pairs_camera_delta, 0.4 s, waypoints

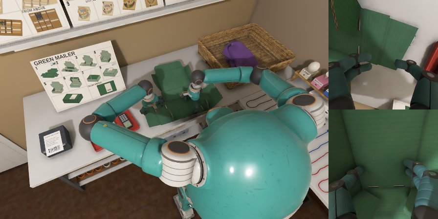R 157 -29 1132, -3 56 83, -34 -79 52, 95, tips 0 -55 145, 12 53 146, -12 61 146. L -62 0 1069, 11 42 90, -84 52 -14, 46, tips 0 32 130, 12 -31 130, -12 -31 131. Base. Camera 936, 2 -56 -83

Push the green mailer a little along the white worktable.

R: position x=+0 y=+12 z=+10 rotation rx=-0.7 ry=+0.1 rz=-0.4 grip=-1 thumb thumb_x=+0 thumb_y=+0 thumb_z=+1 index index_x=+0 index_y=+1 index_z=+1 middle middle_x=+0 middle_y=-1 middle_z=+0 | L: position x=+2 y=-5 z=-2 rotation rx=-5.5 ry=-1.5 rz=-15.8 grip=+1 thumb thumb_x=+0 thumb_y=+0 thumb_z=+0 index index_x=+0 index_y=+0 index_z=+0 | base forward=+0 left=+0 turn_left=+0.0
